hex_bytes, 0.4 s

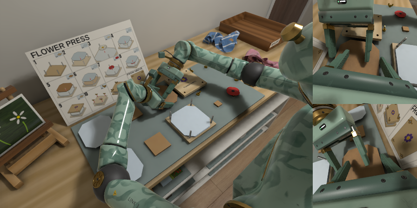R -11 558 610, -57 64 -52, -58 13 80, 89. L 12 560 572, 56 64 52, 58 14 -80, 90. Base. Camera 595, -2 73 69, 100 3 0

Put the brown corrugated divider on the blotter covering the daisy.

95B76D6DB80080080031B95D80B6E680080080030E800800800
